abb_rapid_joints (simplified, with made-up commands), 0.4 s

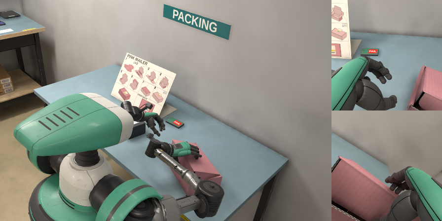R joints 79 17 -90 101 10 -104 97, 549 -4 962, 43 -18 -88, 83 -31 47, 76, tips 16 -3 124, 21 95 127, 3 82 125, -12 80 121, -28 97 106. L joints 34 45 -20 117 39 -73 72, 560 189 1004, 24 -53 -81, -91 -41 0, 33, tips 15 -23 124, 24 -71 126, 6 -71 125, -10 -40 66, -22 -39 60. Torso joints 266. Base. Camera -340 -645 1911, 63 56 -54, 70 -72 6
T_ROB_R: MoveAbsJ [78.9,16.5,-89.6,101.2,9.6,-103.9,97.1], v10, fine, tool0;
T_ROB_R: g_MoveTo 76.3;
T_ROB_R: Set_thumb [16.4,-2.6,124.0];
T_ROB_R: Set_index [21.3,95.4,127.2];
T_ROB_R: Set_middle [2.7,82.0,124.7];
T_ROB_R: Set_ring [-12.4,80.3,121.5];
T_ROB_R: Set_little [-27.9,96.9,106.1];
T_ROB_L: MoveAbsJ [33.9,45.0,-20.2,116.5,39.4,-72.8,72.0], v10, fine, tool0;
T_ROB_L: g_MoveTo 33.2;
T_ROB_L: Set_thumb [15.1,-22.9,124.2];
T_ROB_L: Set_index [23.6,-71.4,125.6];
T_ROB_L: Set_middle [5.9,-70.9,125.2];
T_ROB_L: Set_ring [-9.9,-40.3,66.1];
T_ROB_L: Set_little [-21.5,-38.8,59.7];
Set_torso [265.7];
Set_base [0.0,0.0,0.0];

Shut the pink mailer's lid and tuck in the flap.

T_ROB_R: MoveAbsJ [78.0,17.0,-86.2,101.0,14.4,-102.9,95.4], v40, fine, tool0;
T_ROB_R: g_MoveTo 61.6;
T_ROB_R: Set_thumb [16.4,1.8,124.6];
T_ROB_R: Set_index [21.6,99.7,125.7];
T_ROB_R: Set_middle [3.0,74.0,123.5];
T_ROB_R: Set_ring [-12.4,80.9,121.4];
T_ROB_R: Set_little [-28.0,96.9,106.1];
T_ROB_L: Set_thumb [14.6,-23.0,124.8];
T_ROB_L: Set_index [23.3,-72.1,125.6];
T_ROB_L: Set_middle [6.0,-71.0,125.3];
T_ROB_L: Set_ring [-10.0,-40.4,65.3];
T_ROB_L: Set_little [-21.3,-38.8,59.8];
Set_base [0.0,-0.1,0.0];
